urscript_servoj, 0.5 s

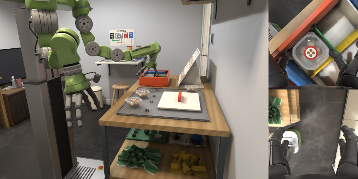R joints 45 -21 96 35 54 -130 92, 417 -486 139, 18 0 -98, 3 -100 0, 126, tips 18 -74 147, 18 74 147, -18 74 147, -18 -74 147. L joints 29 14 47 42 31 -139 -115, 456 513 61, -28 26 -92, 67 74 0, 126, tips 19 98 131, 18 -104 128, -18 -60 148, -18 49 146. Torso joints 742. Base. Camera 747 -1057 412, -24 93 -28, 97 25 -3
servoj([0.7845, -0.3645, 1.6831, 0.6092, 0.9487, -2.2624, 1.6069]) # right
rq_move(0) # right
set_thumb([0.018, -0.074, 0.147]) # right
set_index([0.018, 0.074, 0.147]) # right
set_middle([-0.018, 0.074, 0.147]) # right
set_ring([-0.018, -0.074, 0.147]) # right
servoj([0.5139, 0.2467, 0.8132, 0.7279, 0.5364, -2.4228, -2.0035]) # left
rq_move(0) # left
set_thumb([0.019, 0.098, 0.131]) # left
set_index([0.018, -0.104, 0.128]) # left
set_middle([-0.018, -0.060, 0.148]) # left
set_ring([-0.018, 0.049, 0.146]) # left
set_torso([0.742])
set_base([0.000, 0.000, 0.0000])

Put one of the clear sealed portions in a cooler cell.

servoj([0.7829, -0.3626, 1.6822, 0.6081, 0.9477, -2.2622, 1.6081]) # right
servoj([0.5134, 0.2495, 0.8101, 0.7260, 0.5357, -2.4207, -2.0047]) # left
set_index([0.018, -0.103, 0.128]) # left
set_middle([-0.018, -0.075, 0.143]) # left
set_ring([-0.018, 0.063, 0.143]) # left
set_base([0.000, 0.000, 0.0003])
